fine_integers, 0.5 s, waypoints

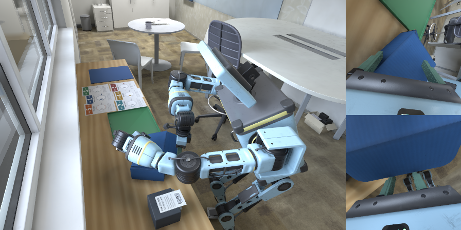R 404 36 102, 7 -1 -100, -16 -99 0, 44. L 600 -6 106, -32 -60 -73, -68 -39 62, 105. Base. Camera 527 814 899, -8 -80 -59, -100 7 5
40369,3577,10155,31239,-2532,1105,4395,60010,-650,10632,21400,-10646,-239,10539,0,0,0

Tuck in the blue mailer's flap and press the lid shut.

46169,2506,9143,31072,-2699,2520,4371,59716,-631,9150,21394,-10551,-505,10385,9,-19,3
